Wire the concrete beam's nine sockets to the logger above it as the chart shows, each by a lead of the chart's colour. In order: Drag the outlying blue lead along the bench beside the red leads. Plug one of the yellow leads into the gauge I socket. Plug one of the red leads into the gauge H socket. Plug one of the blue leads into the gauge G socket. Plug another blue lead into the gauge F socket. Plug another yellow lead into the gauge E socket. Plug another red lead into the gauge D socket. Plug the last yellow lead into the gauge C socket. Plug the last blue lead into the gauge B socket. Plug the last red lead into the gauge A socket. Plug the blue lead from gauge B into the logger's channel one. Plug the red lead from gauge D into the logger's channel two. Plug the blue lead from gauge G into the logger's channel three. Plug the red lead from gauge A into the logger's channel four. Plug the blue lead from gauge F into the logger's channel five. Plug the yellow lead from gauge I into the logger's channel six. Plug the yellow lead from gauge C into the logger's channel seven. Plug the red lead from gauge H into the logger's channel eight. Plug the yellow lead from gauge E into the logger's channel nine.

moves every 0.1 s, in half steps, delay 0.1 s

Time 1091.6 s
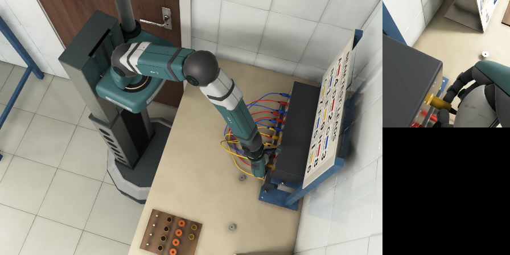C567 R569844353553576538477556420004t518533606i519559608m507545562e502718385

R444456491493498496500t498484501i498518499m500499505
R427444495486492492500t498485503i497518502m500498507
R415438500480486490500t499489502m500498508
R412438505474482489500t499494501i498505501m500500506
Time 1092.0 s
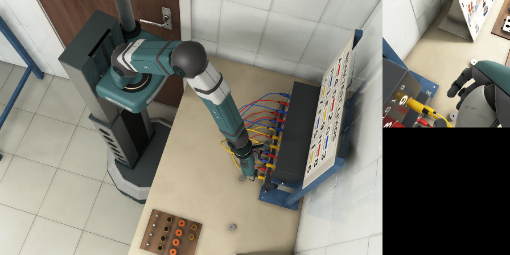C567 R557834351555576534482551416026t516519608i517576609m507543568e493708386

R411440507470480490500t500497500m500501505
R413442507469482492500
R419446507473486493500
R429452508478492496500
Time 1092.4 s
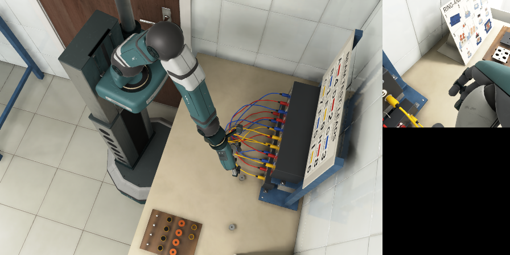C567 R538821352557578524497532405032t516515608i516579609m507544574e478695391

R447464506484496498500
R464476503
R483490502496500499500
hold
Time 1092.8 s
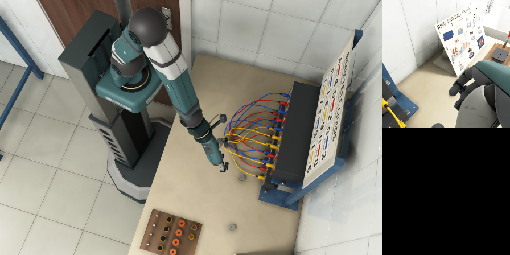C567 R527814353558579518500522402032t516515608i516579609m507544574e468688397

hold
hold
hold
hold
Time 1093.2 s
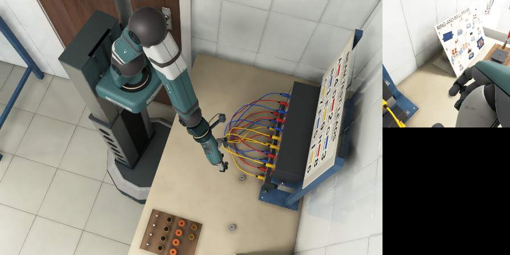C567 R527814353558579518500521402032t516515608i516579609m507544574e468688397

hold
hold
hold
hold
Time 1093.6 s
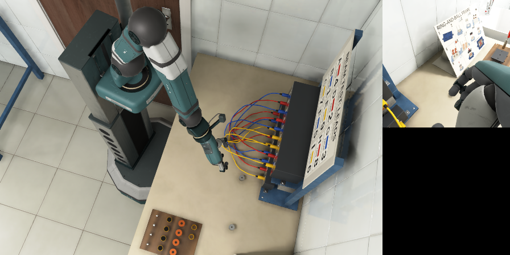C567 R527814353558579518500522402032t516515608i516579609m507544574e468688397

hold
hold
hold
hold
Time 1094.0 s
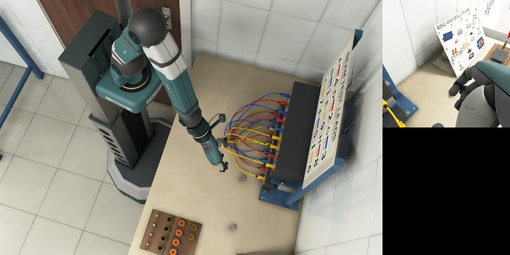C567 R527814353558579518500522402032t516515608i516579609m507544574e468688397

done
